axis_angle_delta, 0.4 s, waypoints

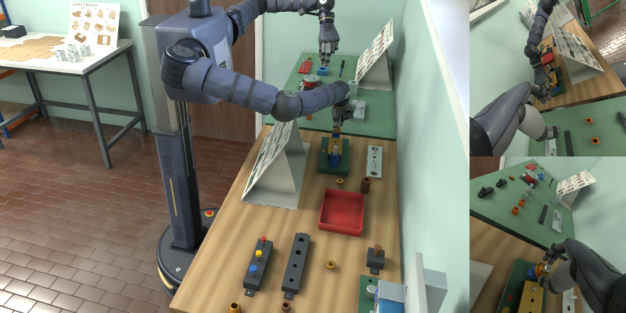R 521 187 900, 0 0 -100, 18 98 0, 31, tips 15 24 124, 24 70 125, 6 70 125, -10 41 62, -22 40 56. L 418 400 1093, 0 0 -100, -33 94 0, 57, tips 15 -11 124, 24 -82 125, 6 -83 126, -10 -40 66, -21 -40 59. Base. Camera 582 -1195 1672, -28 78 -56, 95 32 -4

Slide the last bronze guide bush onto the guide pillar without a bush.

right position: 0.0 0.0 0.6; gripper: 3.2; thumb: 0.0 0.0 0.0; index: 0.0 0.0 0.0; middle: 0.0 0.0 0.0; ring: 0.0 0.0 0.3; little: 0.0 0.0 0.2
left gripper: 5.6; thumb: 0.0 0.0 0.0; index: 0.0 0.0 0.0; middle: 0.0 0.0 0.0; ring: 0.0 0.0 0.0; little: 0.0 0.0 0.0
base: 0.0 0.0 0.0
